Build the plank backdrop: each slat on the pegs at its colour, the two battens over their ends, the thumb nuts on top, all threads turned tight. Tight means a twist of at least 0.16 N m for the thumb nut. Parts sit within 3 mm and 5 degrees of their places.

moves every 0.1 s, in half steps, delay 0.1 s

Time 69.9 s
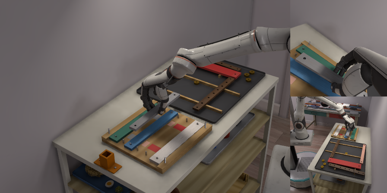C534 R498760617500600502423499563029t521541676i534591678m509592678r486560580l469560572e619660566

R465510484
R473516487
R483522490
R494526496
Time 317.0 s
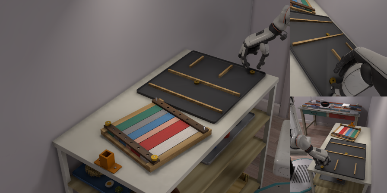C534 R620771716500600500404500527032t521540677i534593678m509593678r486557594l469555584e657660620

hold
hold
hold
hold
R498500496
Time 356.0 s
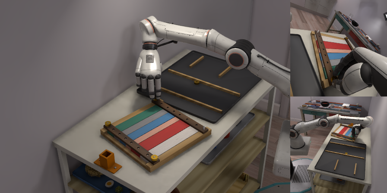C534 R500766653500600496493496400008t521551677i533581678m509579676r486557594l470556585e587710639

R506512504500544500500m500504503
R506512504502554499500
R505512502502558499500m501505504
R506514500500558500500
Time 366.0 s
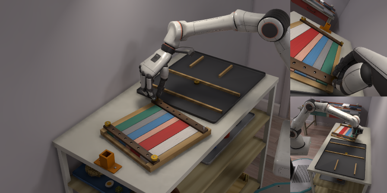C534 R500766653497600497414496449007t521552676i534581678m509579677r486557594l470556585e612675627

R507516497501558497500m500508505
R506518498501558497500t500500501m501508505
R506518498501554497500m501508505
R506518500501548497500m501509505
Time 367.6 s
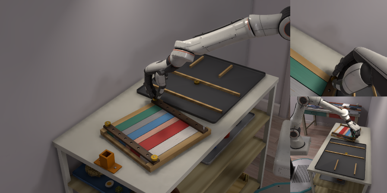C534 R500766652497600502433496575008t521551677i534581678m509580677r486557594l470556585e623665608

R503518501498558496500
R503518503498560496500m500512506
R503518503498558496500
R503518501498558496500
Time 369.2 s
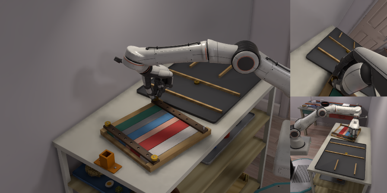C534 R499766652502600504563496578009t521551677i534581678m509581678r486557594l470556585e584698608

R504506498
R504496498
R503494501
R502492504498496501500m500499499
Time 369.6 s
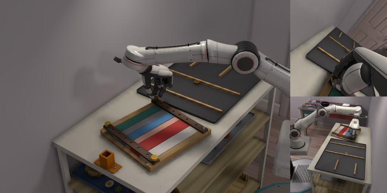C534 R500765652503600503563496578014t521551677i534581678m509592683r486557594l470556585e584698608

R501490502498484501500m500491496
R503494501500470500500m500490496
R504496498501452502500
R504496500501438502500
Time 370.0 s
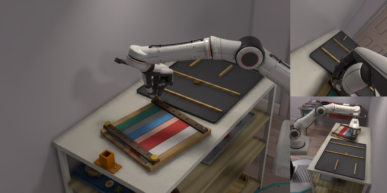C534 R499765652503600503549496587009t521551677i534581678m509583679r486557594l470556585e588693608

R506496500501432502500m500499499
R506498500501430502500
R504498500501430502500
R504496500499430503500
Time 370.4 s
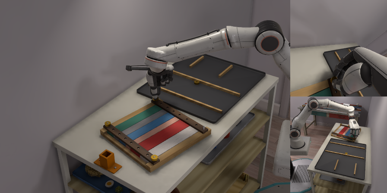C534 R500765652501600503499497600008t521551677i534581678m509581678r486557594l470556585e603677606

R504498500499430503500
R505496502499428503500
R505498502499428503500
R505498502499432503500
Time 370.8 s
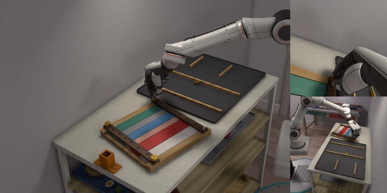C534 R500765652500600502447498585008t521551677i534581678m509581678r486557594l470556585e617668607

R505498502499442503500
R503496503499452503500
R503496501499456503500
R503496501499458503500
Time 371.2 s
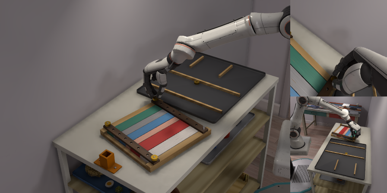C534 R500765652499600502417498555008t521551677i534581678m509581678r486557594l470556585e625665609

R503496503499462503500
R503498503499462503500
R503498503498462501500
R501498502498462501500
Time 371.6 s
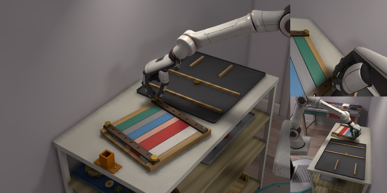C534 R500765652498600501404497529008t521551677i534581678m509581678r486557594l470556585e626665611

R501498502496460502500
R501498502496460502500
R503496501498456501500
R503496501498448501500
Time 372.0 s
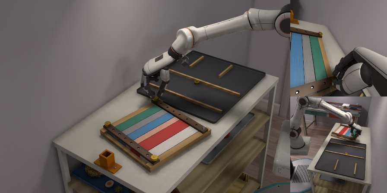C534 R500765653498600500400498499008t521551677i534581678m509581678r486557594l470556585e624666615

R501498502498442501500
R499498503496436502500
R502498504496432502500
R502498504498430501500
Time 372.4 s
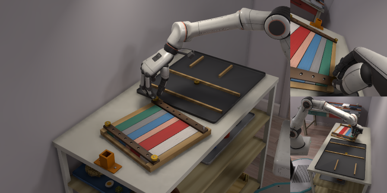C534 R500764653498600499411497455008t521551677i534581678m509581678r486557594l470556585e617671622

R501498502497430499500
R501498502497430499500
R501500502497430499500
R501500502497438497500
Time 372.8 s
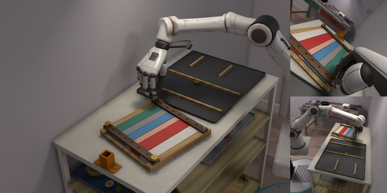C534 R500764653497600498446497416008t521551677i534581678m509581678r486557594l470556585e605683632

R500500500498446496500
R500500500498452496500
R502500499498460496500
R502502499499468498500
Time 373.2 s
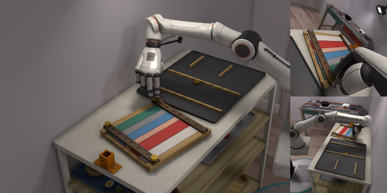C534 R500764653499600497484497401008t521551677i534581678m509581678r486557594l470556585e592701637

R501504497499480498500
R503512497
R506518498
R506516498499504498500
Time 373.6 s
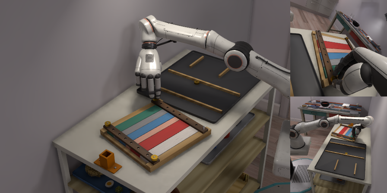C534 R499766653500600496496496400008t521551677i534581678m509581677r486557594l470556585e586714639

R504514500501514497500m500501501
R505514502502524499500
R505514502500536500500t500501499m500503502
R505512502500548500500t500502499m500504503
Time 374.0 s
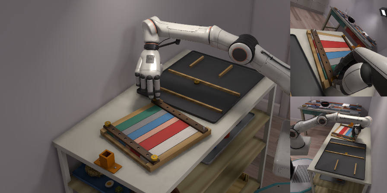C534 R500767653500600497483497402008t521550677i534581678m509579676r486557594l470556585e589706638

R505512502500554500500m500505504
R505512502500558500500
R505512502502558499500m501506505
R506514500502558499500t501503500
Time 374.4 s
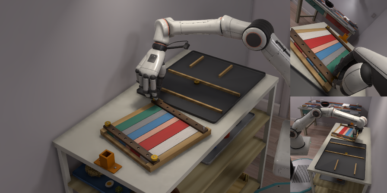C534 R500766653499600496444496417008t521551676i534581678m509579676r486557594l470556585e601688634

R506514500502558499500m501507505
R506514500500558500500
R506516498500556500500m500508505
R506516498502558499500
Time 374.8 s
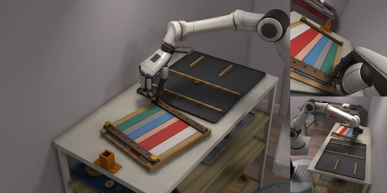C534 R500766653497600497414496449006t521553677i534581678m509579677r486557594l470556585e612676627

R506516498502558499500m500509505
R506516498502558499500t501500500
R503518497501552497500m501510506
R504518498501546497500t500499500
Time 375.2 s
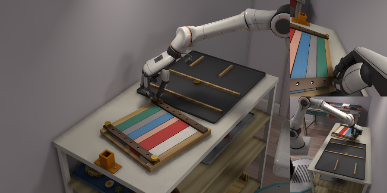C534 R500766653496600499401496490006t522553677i534581678m509579677r486557594l470556585e621668619

R504518498501544497500m501511506
R506518498501540497500
R504518498499536498500t500499500m500512506
R504520498499536498500
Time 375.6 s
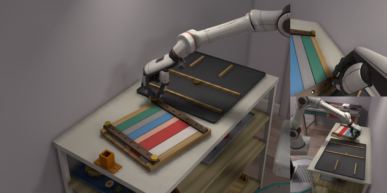C534 R500766653496600500403496522007t521552677i534581678m509579677r486557594l470556585e625665614

R504520498500536496500m500513506
R504520498500536496500
R503520501498534496500m501513506
R503520501498536496500
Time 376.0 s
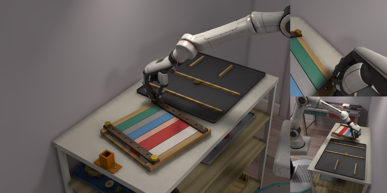C534 R500766652496600501412496547008t521552677i534581678m509580677r486557594l470556585e626665611

R503520501499544498500
R503518501501550497500m501514506
R503518501501554497500
R503518501499558498500
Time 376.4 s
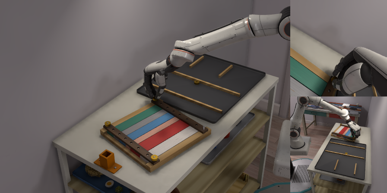C534 R500766652497600502432496573008t521552676i534581678m509581678r486557594l470556585e623665608

R503518501498560496500
R503518501498558496500
R503518501498558496500m500513506
R503518501498558496500
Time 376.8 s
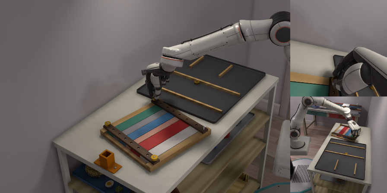C534 R499766652498600503470496595008t521552676i534581678m509582678r486557594l470556585e615669606

R503518503498558496500
R503518503498558496500
R503518501498560496500
R503518501497560499500
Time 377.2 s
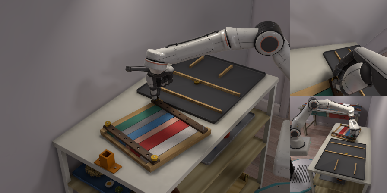C534 R499766652500600504514496599009t521552676i534581678m509582678r486557594l470556585e602678605

R503518501497558499500m501511505
R503520501497556497500
R503518501497546499500
R503518501497532499500m500509505
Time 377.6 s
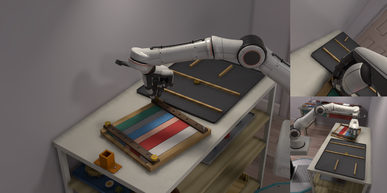C534 R499766652502600504554496584009t521552676i534581678m509583679r486557594l470556585e589692607

R504520500497518499500
hold
Rm500509504
hold
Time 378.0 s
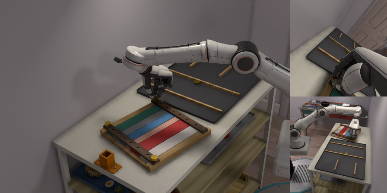C534 R499766652502600504562496578009t521552676i534581678m509582678r486557594l470556585e584698608

R502516499
R502506499m501509505
R504498498m501508505
R504494498
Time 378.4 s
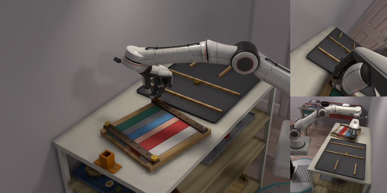C534 R499766652503600503562496578009t521552676i534581678m509583679r486557594l470556585e584699608

R504494500498498501500m500506503
R503492501498484501500m499494497
R503492501500468500500m499492496
R504494500501452502500m500493496
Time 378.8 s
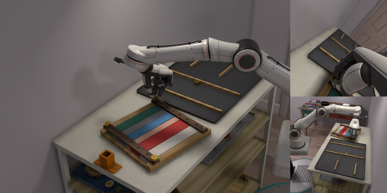C534 R499765652503600502556496583010t522552676i534581678m509586681r486557594l470556585e586696608

R504498500501440502500
R504498500501434502500
R504498500501430502500
R504496500499430503500
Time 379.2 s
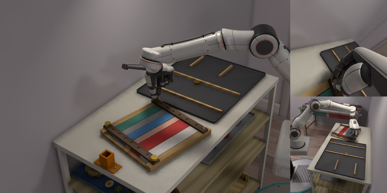C534 R500765652502600503512497599008t522552676i534581678m509581678r486557594l470556585e599681606

R504496500499430503500
R505496502501430502500
R505496502501428502500
R505496502499430503500
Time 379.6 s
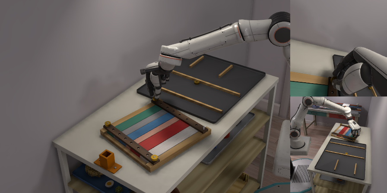C534 R500765652500600503459497591008t522552676i534581678m509581678r486557594l470556585e614670606

R505498502499432503500
R505498502499440503500
R503496503499452503500
R503496501499456503500
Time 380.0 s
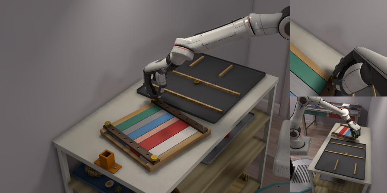C534 R500765652499600502422498562008t522552676i534581678m509581678r486557594l470556585e624665608

R503498501499458503500
R503498503498460501500
R502496504498464501500
R502496504497464503500
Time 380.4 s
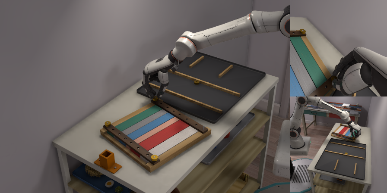C534 R500765652498600501406498535008t522552676i534581678m509581678r486557594l470556585e626665611

R503498501496464502500
R503498501498464501500
R501502502499474503500
R501510502
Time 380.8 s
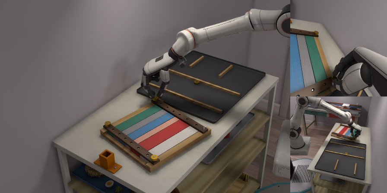C534 R500765652498600500401498510008t522552676i534581678m509581678r486557594l470556585e625665614

R503514501498500501500
R502516499500506500500
R504518498499516498500
R506516498499524498500m500502502
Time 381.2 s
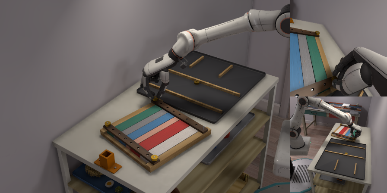C534 R500766653496600500401496511008t522551677i534581678m509579676r486557594l470556585e624666615

R506516498499528498500
R506518498498532496500m500503503
R506518498498536496500
R506518498501536497500
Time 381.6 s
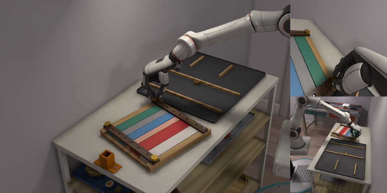C534 R500766653496600500406496533007t522551676i534581678m509579676r486557594l470556585e625665612

R504518498501538497500t499501500m500504504
R504518498498538496500
R504518498498542496500m500505504
R504518498501550497500m500506504
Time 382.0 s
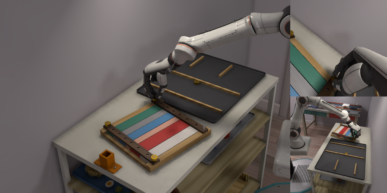C534 R500766652497600501419497558007t521551677i534581678m509579677r486557594l470556585e625665610

R504518498501556497500
R504518498499556498500m501507505
R502518499499556498500
R502518499498556496500m501508505
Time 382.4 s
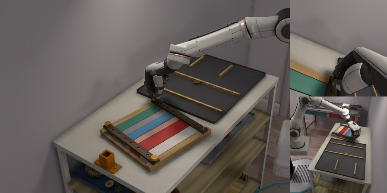C534 R500766652497600503454496588007t521552677i534581678m509579677r486557594l470556585e618668607

R502518499498556496500
R502518499498556496500t501500500
R501518497499558498500m500509504
R499518498499556498500
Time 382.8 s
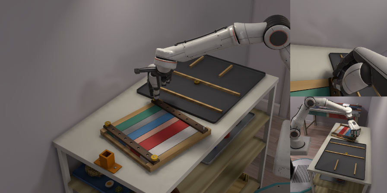C534 R500766652499600503489496599007t521552677i534581678m509579677r486557594l470556585e610672606

R499518498497556497500m500509505
R502518499497556497500
R502518499497556499500m501508505
R502518499497556499500
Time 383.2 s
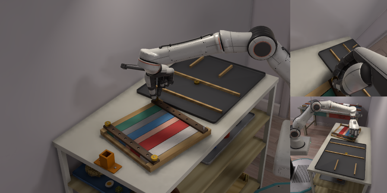C534 R499766652501600504531496595008t521552677i534581678m509581678r486557594l470556585e597683606

R500518500497552499500
R500520500497540499500
R502520499497524499500
R502520499497510499500
